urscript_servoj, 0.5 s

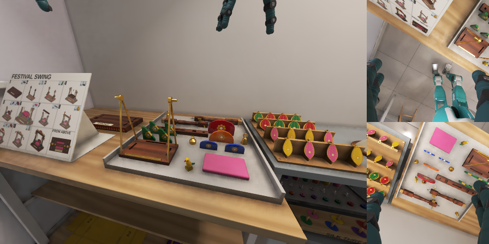R joints 115 63 -77 67 -73 107 121, 538 -283 382, 0 0 -100, 0 100 0, 126, tips 0 -75 146, 12 74 147, -12 74 147. L joints 116 53 -75 55 -77 110 -60, 564 243 395, 0 0 -100, 0 -100 0, 126, tips 0 75 145, 12 -74 147, -12 -74 147. Torso joints 475. Base. Head -14 22. Camera 198 -23 265, 90 -23 -37, -25 -97 0
servoj([1.9991, 1.1013, -1.3453, 1.1648, -1.2826, 1.8736, 2.1140]) # right
rq_move(0) # right
set_thumb([0.000, -0.075, 0.146]) # right
set_index([0.012, 0.074, 0.147]) # right
set_middle([-0.012, 0.074, 0.147]) # right
servoj([2.0239, 0.9249, -1.3051, 0.9565, -1.3432, 1.9210, -1.0532]) # left
rq_move(0) # left
set_thumb([0.000, 0.075, 0.145]) # left
set_index([0.012, -0.074, 0.147]) # left
set_middle([-0.012, -0.074, 0.147]) # left
set_torso([0.475])
set_base([0.000, 0.000, 0.0000])
set_head([-0.2479, 0.3821])

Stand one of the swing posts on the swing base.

servoj([1.9982, 1.1007, -1.3456, 1.1605, -1.2830, 1.8743, 2.1100]) # right
servoj([2.0249, 0.9218, -1.3057, 0.9539, -1.3442, 1.9208, -1.0531]) # left
set_base([0.035, 0.000, -0.2934])
set_head([-0.2491, 0.3800])
